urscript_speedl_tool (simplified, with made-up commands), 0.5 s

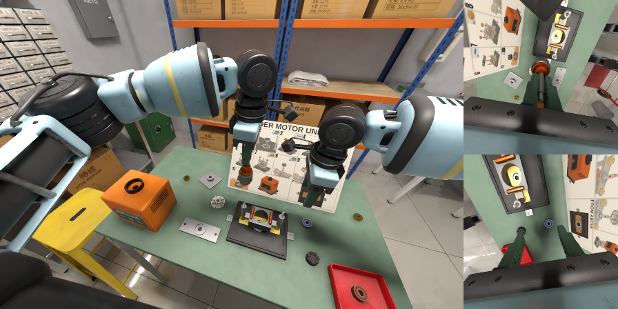R 210 358 261, 0 100 -1, 30 1 95, 59. L 41 276 314, -1 100 0, -30 0 -95, 11. Base. Head 12 40. Camera 1343, 0 64 77, 100 0 0

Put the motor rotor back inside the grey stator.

right: speedl(in_tool([-0.204, 0.084, 0.058, 0.00, 0.00, 0.00]), a=5)
right: rq_move(137)
left: speedl(in_tool([0.130, 0.077, 0.043, 0.00, 0.00, 0.00]), a=5)
left: rq_move(255)
set_base([0.000, 0.000, 0.000])
set_head([0.00, 0.00])
